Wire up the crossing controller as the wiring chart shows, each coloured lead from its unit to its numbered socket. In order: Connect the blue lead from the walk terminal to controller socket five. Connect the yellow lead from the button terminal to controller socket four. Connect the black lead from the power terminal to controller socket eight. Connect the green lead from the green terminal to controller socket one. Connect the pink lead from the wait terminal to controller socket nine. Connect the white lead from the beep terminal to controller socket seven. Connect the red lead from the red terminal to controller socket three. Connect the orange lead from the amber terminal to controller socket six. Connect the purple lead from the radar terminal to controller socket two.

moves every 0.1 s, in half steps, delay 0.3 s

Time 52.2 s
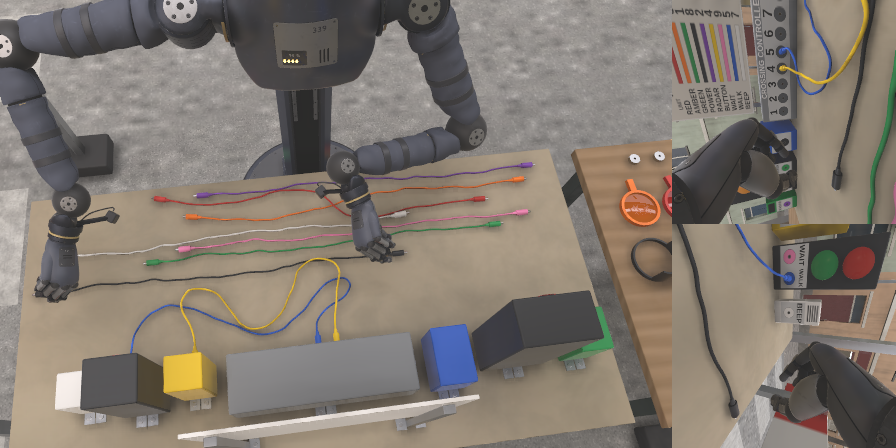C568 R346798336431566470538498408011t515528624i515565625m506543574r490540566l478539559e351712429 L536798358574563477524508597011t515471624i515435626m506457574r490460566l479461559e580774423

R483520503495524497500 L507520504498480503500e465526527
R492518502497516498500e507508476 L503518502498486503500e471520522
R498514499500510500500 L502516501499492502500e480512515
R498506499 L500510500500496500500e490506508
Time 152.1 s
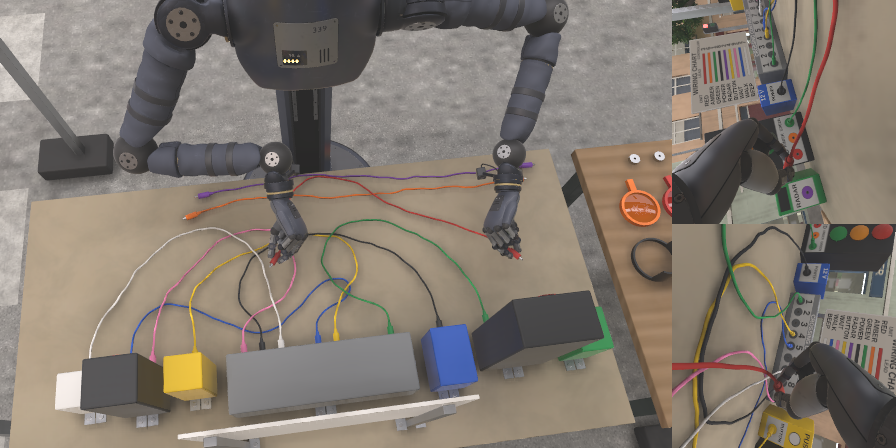C568 R474797353455561435584504445001t512534624i516557625m507545563r490543556l478542551e395769405 L607799356549550429580508560002t513465624i516442625m506455562r490457556l478458551e621734472

R579510440505466503500e541476450 L508508455518526495500t505479492
R574512439505464503500e538470451 L508510455516526494500t507479492
R569514440506464502500e535466451 L510512456516528494500
R559518444506464502500 L509512458513528494500t507480492i504520491
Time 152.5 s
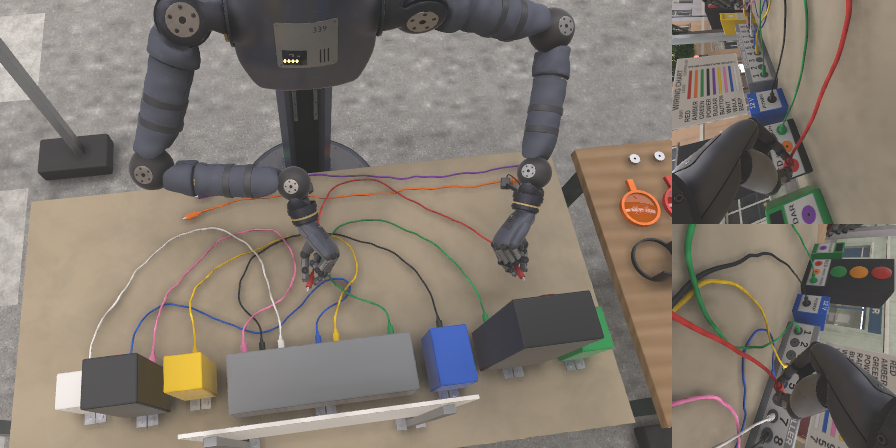C568 R491799342467563429593508464001t512535624i517557626m507545563r490543556l478542551e405766394 L609800347539557428589498546000t511464623i516442625m506455562r490457556l478458551e622734462

R548518446505466503500t507523491 L507512461511526495500
R534516453505470503500 L505512467508522496500t506484495i503515494
R523514462503476502500 L505510472505516496500t505491498i499509497
R513512470503486499500 L504510476
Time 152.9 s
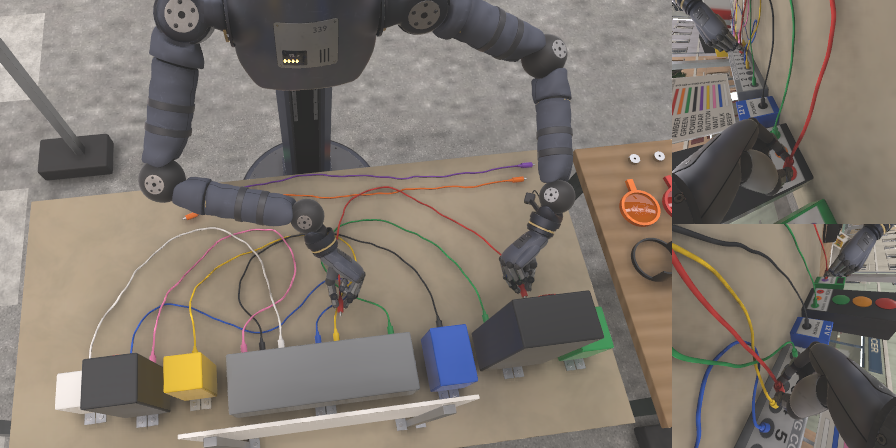C568 R509803327487565425599513494001t512535624i517557626m507545563r490543556l478542551e414759383 L611803336525564428597489523001t512464623i517442625m506455562r490457556l478458551e619742450

R507512476t505519493i502482492 L502510479500502500500
R503508485t504511497i500489496 L501506488i501509497
Ri501490496
R500500500t504511497 L500500500
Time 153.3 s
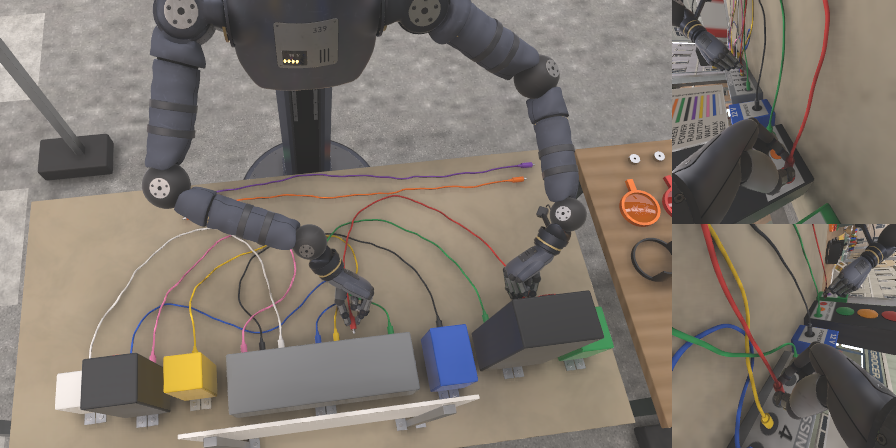C568 R514806320497566425599514509001t513535624i517557626m507545563r490543556l478542551e418752377 L612806330519566428598486513002t514465624i516442625m506455562r490457556l478458551e615747440

Lt500490497
hold
R500502493496498499500 L502498494503506499500
R502502489493496500500t501512496 L503498488506510499500
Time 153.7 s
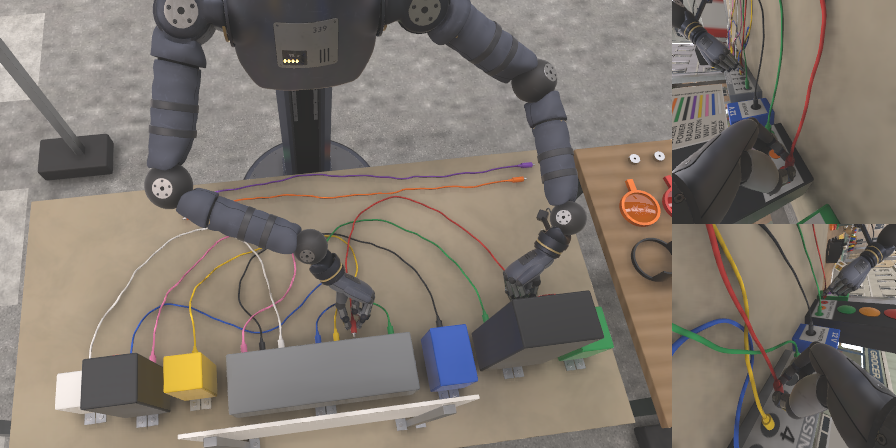C568 R515807318498567425599514509002t515534624i516557625m507545563r490543556l478542551e420752376 L612807329519566427598486513002t515466624i516442625m506455562r490457556l478458551e614748439

R502502487496496499500 L502498487504508501500
R502500487 L499500487
R501500488 L501500488
R501500491 L501500491
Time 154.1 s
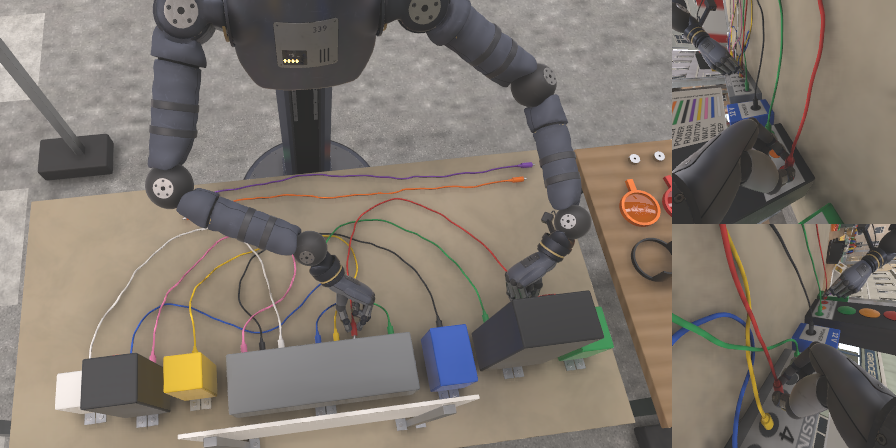C568 R515807317499564424598514510002t515534624i517557625m507545563r490543556l478542551e420752377 L612806327516567428599486509002t514465624i516442625m506455562r490457556l478458551e613748436

R499500490 L502498489
R499500487 L502498487t500488496i502512496
Rt500514496i501488496 L501500488t500485495i503514495
R499502490t500516495i502485495 Lt500483493i503516493
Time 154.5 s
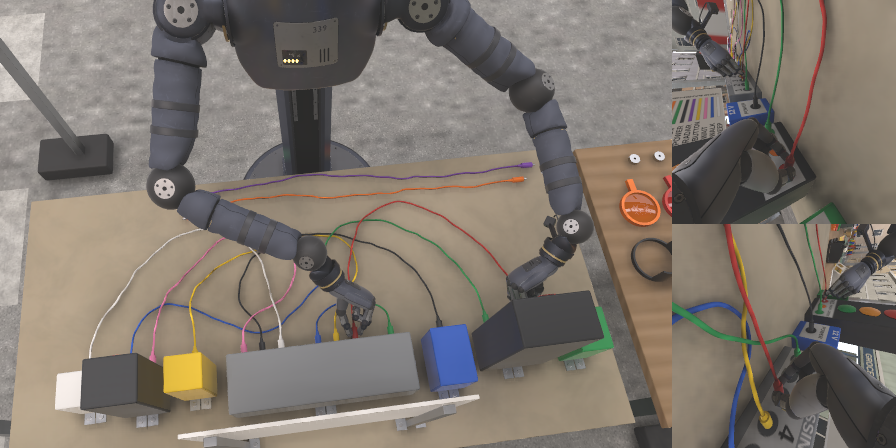C568 R515807314500564423598514511002t515534624i517557625m507545563r490543556l478542551e421751376 L612807325515568428599486507002t514465624i516442625m506455562r490457556l478458551e612749432

Rt500519493i502483493 Lt500481492i503519492
Rt501520492i504480491 Lt500479491i503521491
R498500492t501524490i505477489 Lt500477491i503521491
R498502489 L502502489t501478491
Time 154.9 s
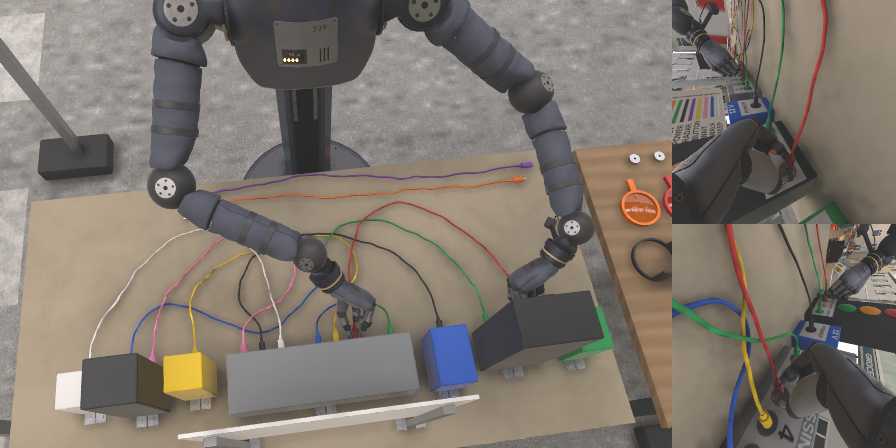C568 R516807313500564423598514511002t515534624i516557625m507545563r490543556l478542551e422751375 L612806324515568428599486507001t515465624i517442625m506455562r490457556l478458551e611749431

R500504486i499478490 L503502485
R499502480t503523491 L499502483
R497502479 L499502483
hold
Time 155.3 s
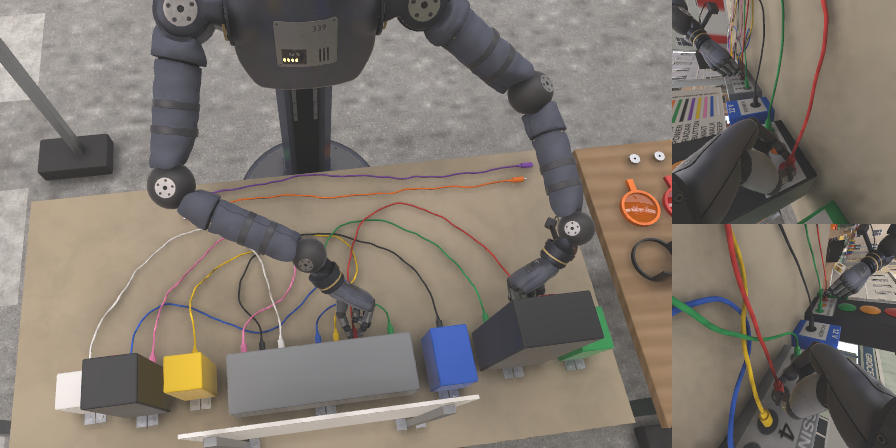C568 R515807313500564423598514511001t514535624i516557625m507545563r490543556l478542551e422751375 L613806324515568429599486508001t514464623i519442625m506455562r490457556l478458551e611749431

L498502484
hold
hold
R498502492 L498502492
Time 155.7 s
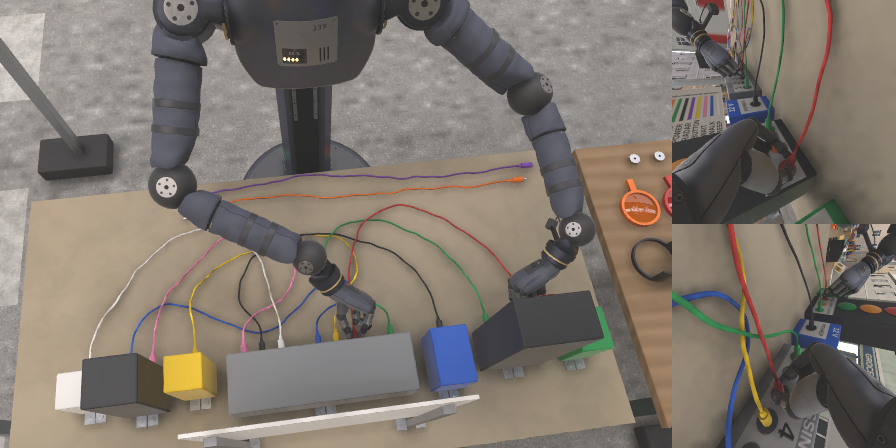C568 R515807312500564423598513511001t514535624i516557625m507545563r490543556l478542551e422750375 L613806324515568429599486508000t515464623i520442625m506455562r490457556l478458551e611749430

R501500496t501518494i503482493 L499500497t501484494i500518492
R499500497t500506498i501494498 L501500496t500494498i499506498
Rt500499500i500501500 L501500496t500501500i500499500
Rt501498500i500502500 Lt500502500i500498500
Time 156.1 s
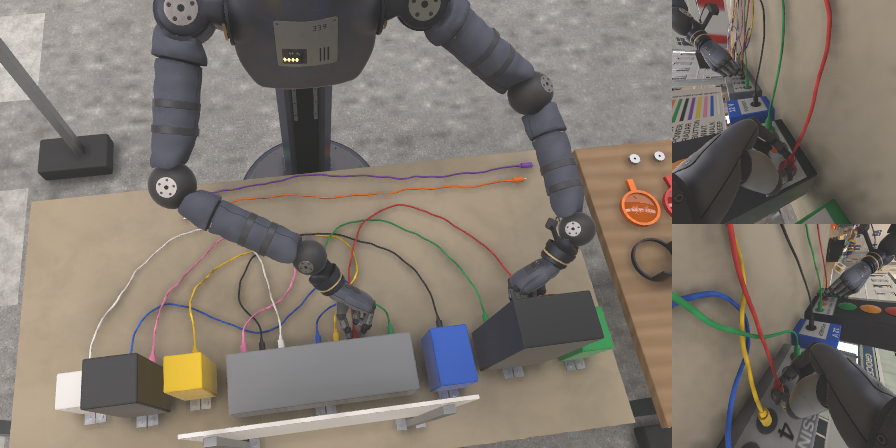C568 R515807312500564423598514511001t514535624i516557625m507545563r490543556l478542551e422750375 L613806324515568428599486508000t514464623i520442625m506455562r490457556l478458551e611749430

Rt501497500i500503500 Lt500503500i500497500
Rt500496500i499504500 Lt500503500i500497500
Rt500496500i499505500m500498503r500498503l500498504
Rt500498500m500497505r500499503l500499503 Lt500502500i499498500m500501503r500501502l500501502
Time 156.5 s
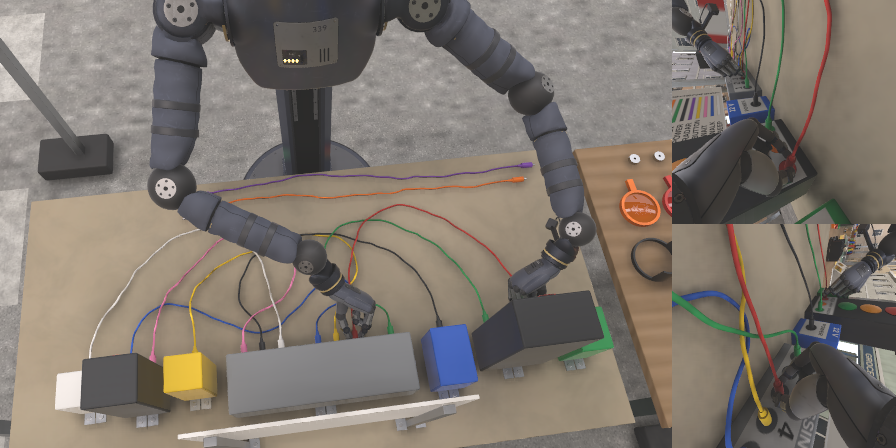C568 R515807312500564423598514511005t514533624i516559626m507545563r490543556l478542551e422750375 L613806323515568428599486507004t514466623i520440625m506455562r490457556l478458551e611749430

Rm500500506r500498506l501498506 Li497498500m500502507r500501504l500501503
Rt501500500m500500504l501500503 Lt501502501m500501508r501503505l501503504
Rm500500503l500500503 Li497499500m500501507r500501506l501501505
Rm499500502r500500502l500500502 Lm500500505r500500504
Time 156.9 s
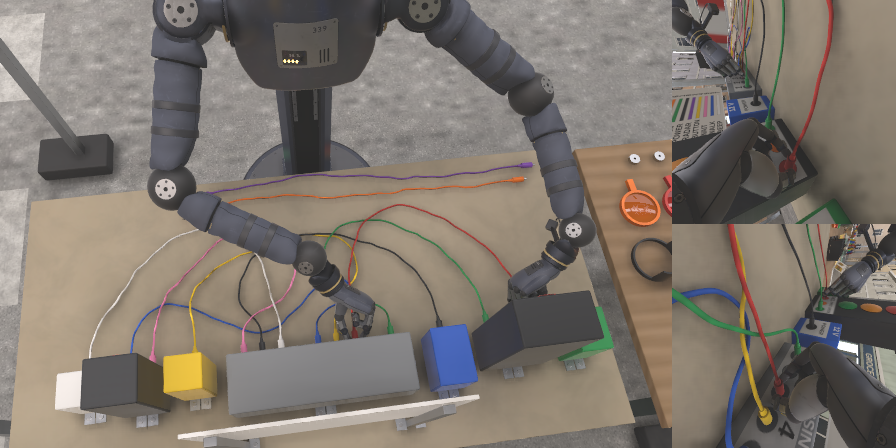C568 R515807311500564423598514511009t514529624i515564626m507542566r490542559l478541554e422750375 L613806323515568428599486508008t514469623i519437625m506455564r490458557l478459552e611749430

R500500500m499500502r500500502 Lt500501500m500500502r500499503l500500503
Rm500500502r500500502 Lm500500502r500500502
Rm500500502r500500502l501500501 Lr500500502l500500502
R501500503m500500502 L499500502m500500502
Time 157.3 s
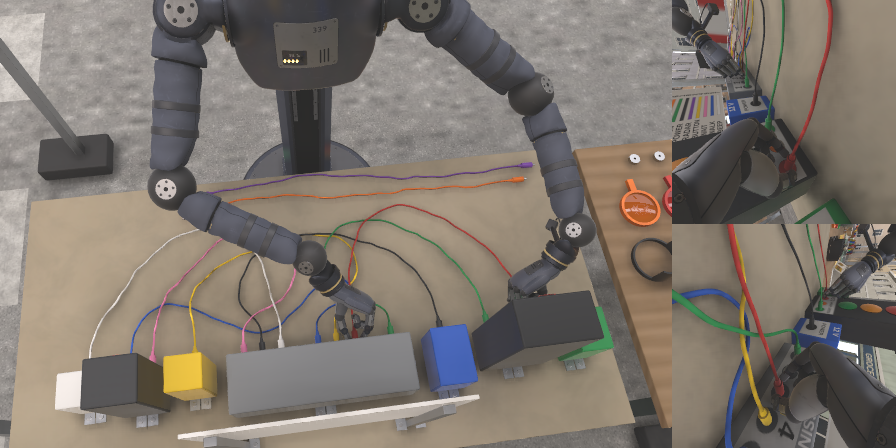C568 R515807311500564423598514511010t515529624i515565626m506543570r490541563l478540557e422750375 L613806323515568428599486508009t515471624i516436625m507457572r490459563l479461557e611749430

R498500513502500501500m500500502 L498502513500498500500r500500501
R496498524506500502500r500499501l500499501 L496502524500496500500
R497498527507502500500m500501502 L497502527498496499500
R499498523504502501500 L497502522497496501500
R498500513 L499502512
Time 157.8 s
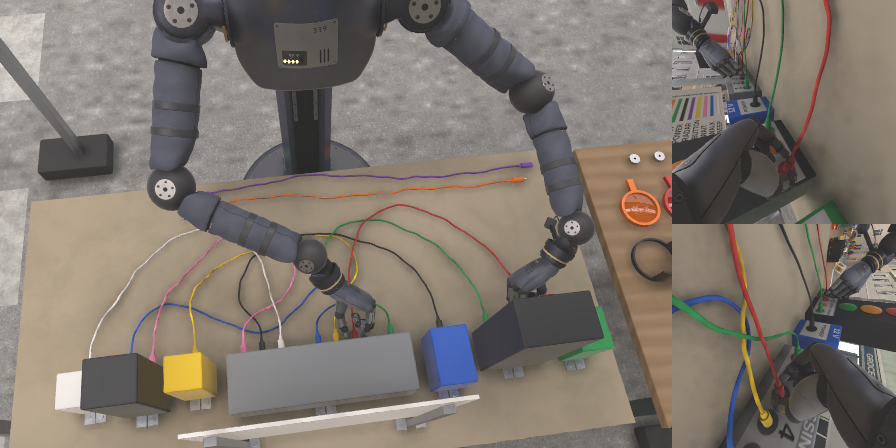C568 R515807313499565424598514511010t515529624i515565626m506543573r490541565l479540559e422751375 L613807325516568429599486509010t515471624i516436625m507457574r490459566l478461559e612748432

R499500502503500499500
hold
Rt500503501i501495500 Lt500496500i500504500
Rt500504501 L499500502t500497499i500503499
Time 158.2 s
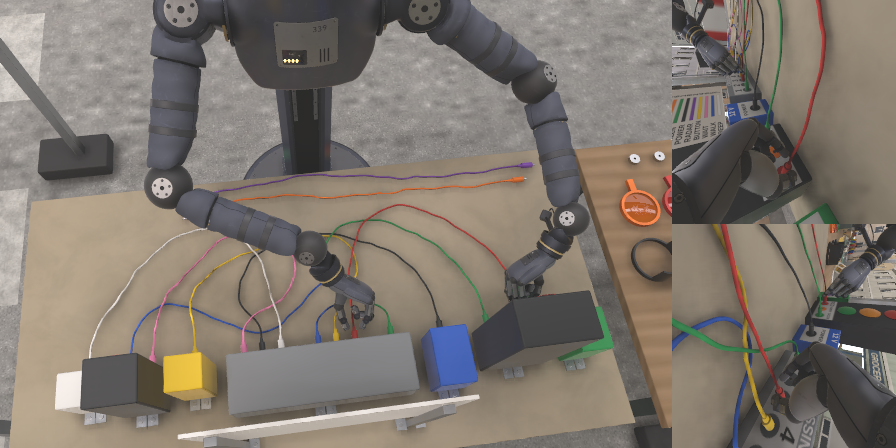C568 R515807317499567426598514511011t515529624i515565626m506543574r490540566l478539560e420751376 L613807329517567428598486511010t515471624i516436625m507457574r490459566l478461559e614748437

Rt500501500i500498500 Lt501492498i501508498m500500498r500500498l501500498
Rt500506498i500493498m500500499r500500499l501500499 Lt500499500i500501500m499500500r500500501l501500500
Rt500501500i500499500m499500500r500501500l501500500 Lt500496499i500505499m500500499r500500499l501500499
Rt500501500m499500500 Lt500492498i501508497m500500497r500500497l500500498
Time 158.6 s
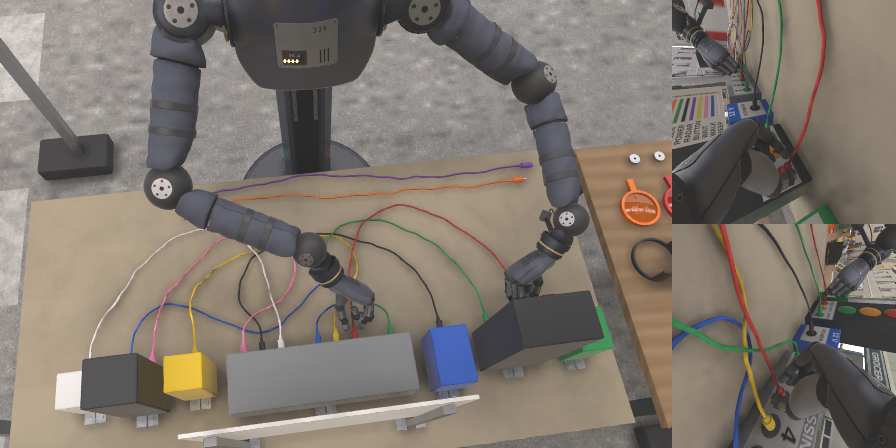C568 R515807317499568427598514511007t515531625i516562626m506544574r490540566l478539560e420751376 L612807329517567428598486511007t515469624i516438625m507457574r490459566l478461559e614748437

Rm500500501r500500501 Lt500502501i500499501m500500501r500500501l500500501
Lt500499500i500501500m500499500r500500501l500500501
Lt501493498i501507498m500500498r500500499l500500499
Lt500502501i499497501m500500501r500500501l500500501
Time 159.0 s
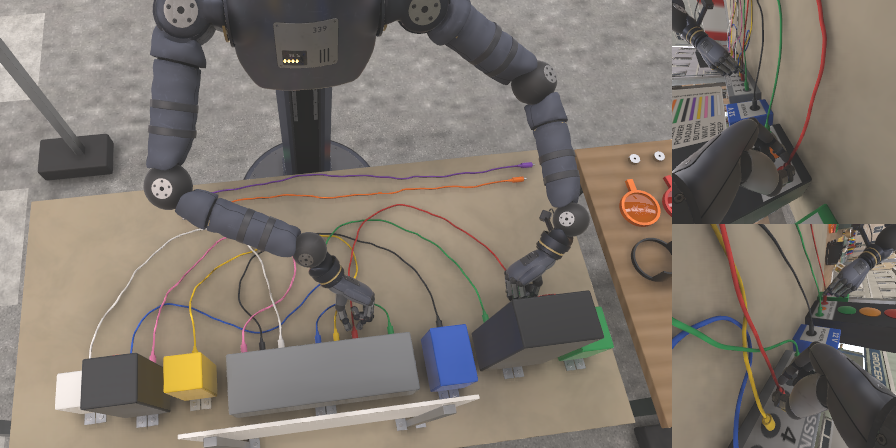C568 R515807317499568427598514511003t515533624i516559625m506544574r490540566l479539559e420751376 L612807329517567428598486511000t515464623i516444624m506457573r490459564l479461558e614748437

Rt500504500i500495500 Li499496501
Rt500505500 Lt500498500i500502500m500500502r500500501l500500501
Ri501494500 Lt501490497i502510497m500500497r500500497l500500498
Rt500504500i501494499 Lt501486495i502514495r500500497l501500497
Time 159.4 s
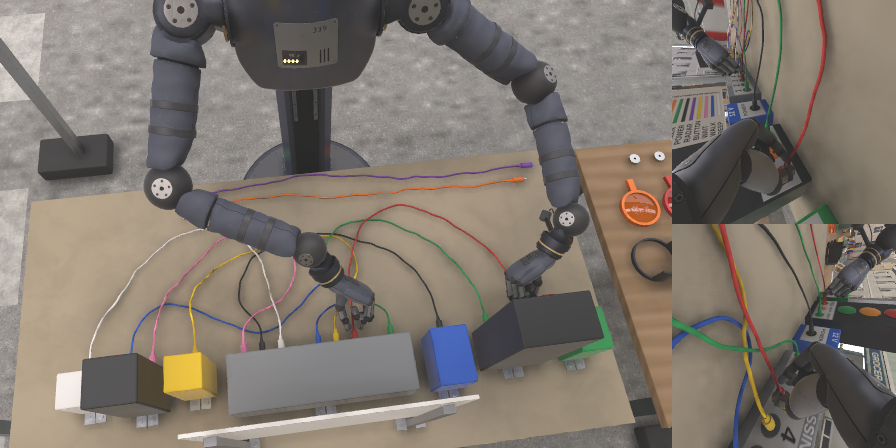C568 R515807317499568427598514511003t515533624i516560626m506544575r490540566l479539560e420751376 L612807329517567428598486511000t515464623i516443625m506457573r490460565l479461558e614748437

Rt500504499m500500499r500500499 Lt500501500i500499500m500500501r500500501l501500501
Rt501510497i502489496m500500497r500500497l500501498 Lt500496499i500504499m500500501r500500501l500500501
Rt501516494i503483493l500500497 Lt501490497i502509497m500500498r500499498l500499499
Rt501516494m500500497r500500497l501500497 Lt501487496i502512496r500500497
Rm500500497r500500497l501500497 Lm500500497r500500497l501499497
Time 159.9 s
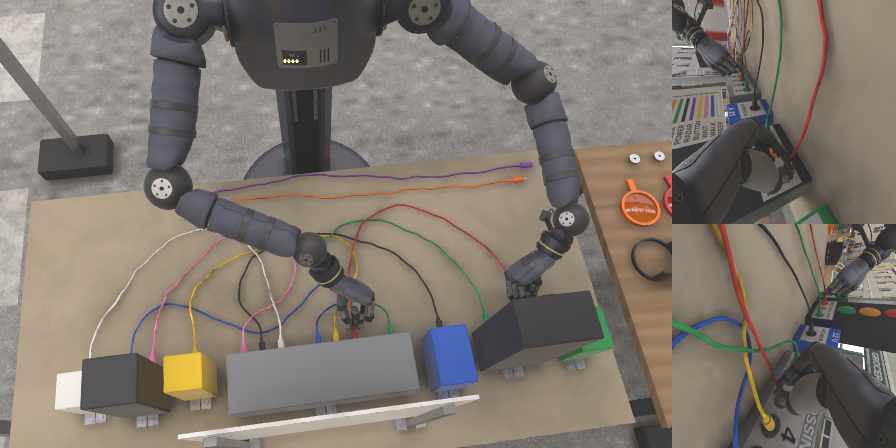C568 R515807317499568427598514511000t515537625i516555626m506544575r490540566l479539560e420751376 L612807329517567428598486511000t515463623i516445624m506457571r490460563l479461557e614748437

Rm500500497r500500497 Lt501488496m500500497r500500497l501499498
Rm500500497r500500497l500500498 Li502512495m500500497l500500498
R500500500m500500497r500500497l500500498 L498498499t501487496m500500497r500500497l500500498
R499500497 L498498496m500500497r500499497l500500498
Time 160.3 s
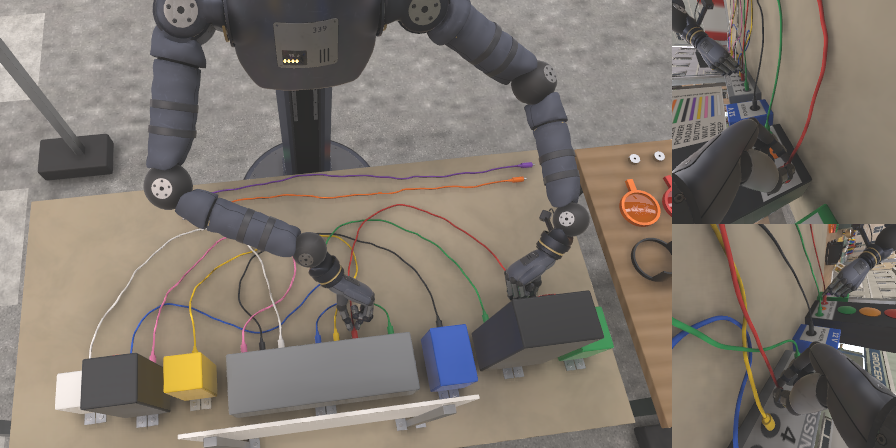C568 R515807317499568427598514511000t516538624i517554626m506544571r490540563l479539556e420751376 L612807329517567428598486511000t516462623i516445625m506457570r490459562l479460556e614748437

R499500494m500500497r500501497l500501498 L498496492
R498500492 L499498487m500500497l500499498
R497500486m500500497l500501498 L502498482m500499498r499499498
R496502478 L503498478
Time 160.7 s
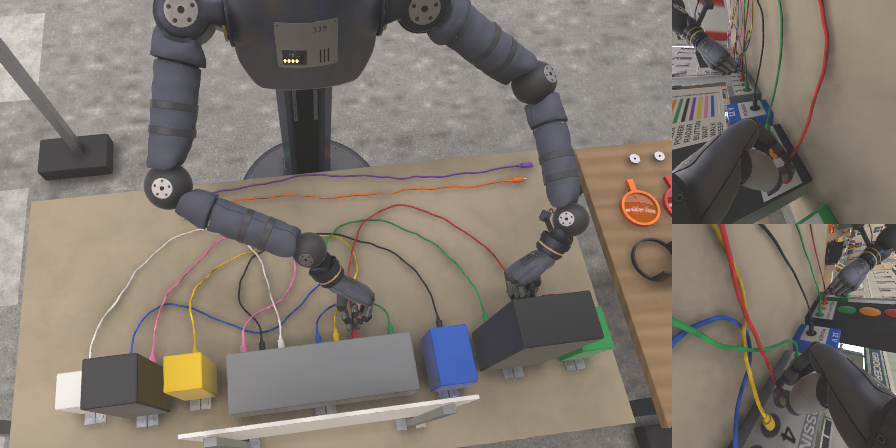C568 R515807317499568427598514511000t516538624i517554626m506544567r490540559l479539554e420751375 L612807329517568428598486511000t516462624i516445625m507456566r490459559l479459553e614748437

R496502471m500501498r500501499l500501499 L505498472
R495502465 L505498467
R493504459 L505498465
Rr499502499l500501500 L501504469
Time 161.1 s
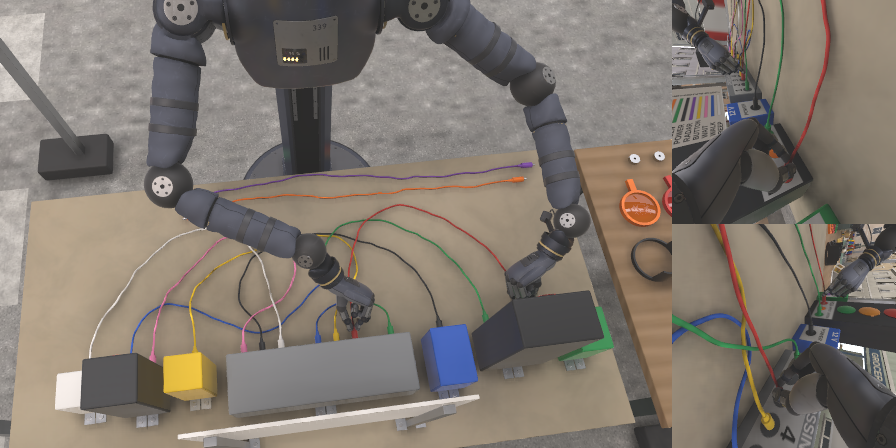C568 R515807316499568427598513512000t517538624i518554626m506544564r490541557l478541551e421750375 L612807328517568429599486511000t518462624i516446624m507455563r490458556l478458552e613748435

R495508479 L502504482
R497508493 L501506496
R499508494 L501506496
L502504494
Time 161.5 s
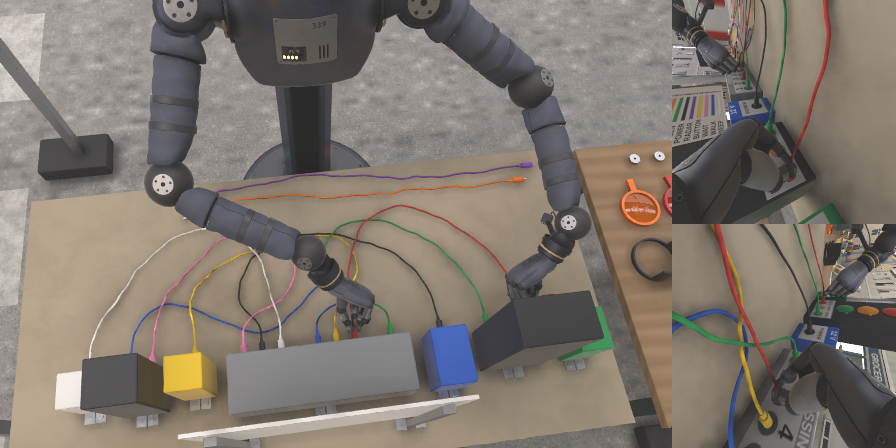C568 R515806316500568427598513512000t518538624i518554626m506545563r490542556l478542551e421749374 L612806327517568429599486510000t519462624i517446624m507455563r490458556l478458551e612749433

R498504492 L502502494
R497504491499500502500
Li502511496m500500499r500499500
R498502496t499509497i501490496m500500502r500499502l500499501 L501500496t498492497i501506498m500500502r500500502l500501501
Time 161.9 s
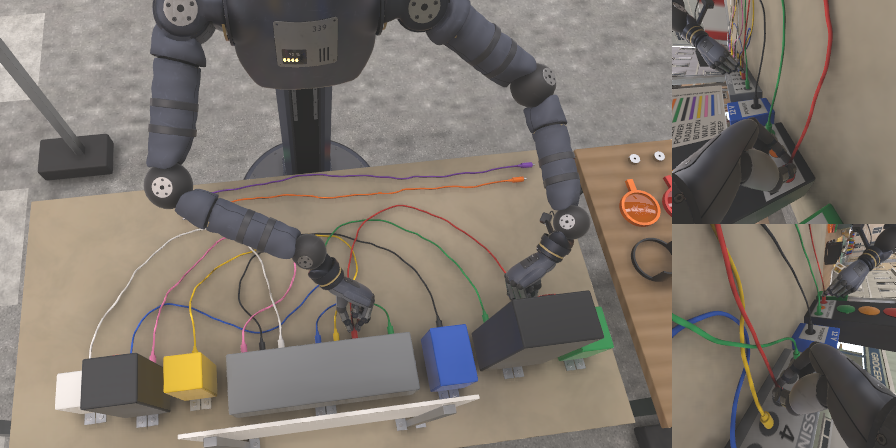C568 R515806316499568427598513511000t517538624i518554626m506545563r490543556l478542551e420750375 L612806327517568428598486511000t518462624i516446624m507455563r490458556l478458551e613748435

R500500500t498499499i499502499m500499507r500499504l501497503 L498500499t498502499i500497500m500502504r500502506l501501504
R499498502t498492500i498510499m500499507r501497507l501498505 L497498501t498508500i499490501m500500507r500502505l501502507
R499494504t498491500i498511499m500500506r500498508 L498494503t497509501i498489501m500501505r500501507
R494482513500502500500t499491501i498510500m500501504l500500503 L500482514500498500500t498508501l500501504
R486470524498506499500t500496500i499504500m500500502 L500470524498494499500t499503500i499497500m500500502r500500504
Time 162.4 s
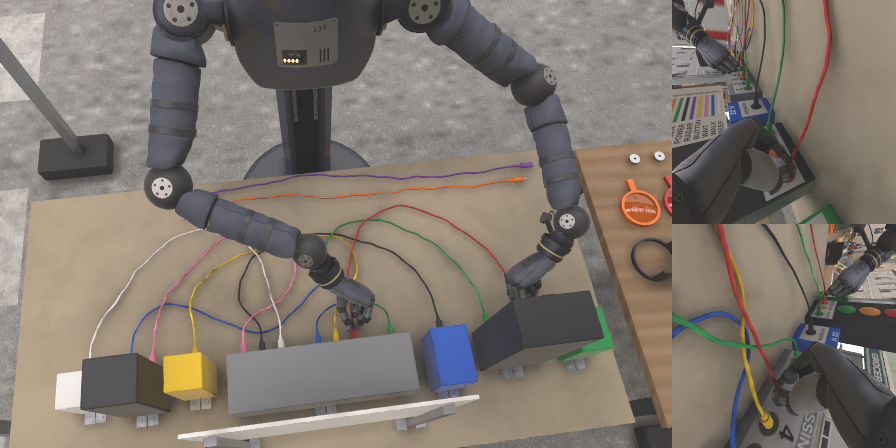C568 R515806316499568426598514511000t517538624i517555626m506545564r490542557l478542552e420750375 L612806327517568428598486511000t518462624i516445624m507455564r490458557l478459552e613748436

R473466537498514496500t500499500m500500502l500500502e466510515 L500468532496484502500t500501500m500500502l500500501
R460468545496524495500r500500501 L499472538492476504500
R444468551494532494500m500500502l500500502 L499474548489470505500m499500502
R431472560494534494500 L501474556489468505500m499500502
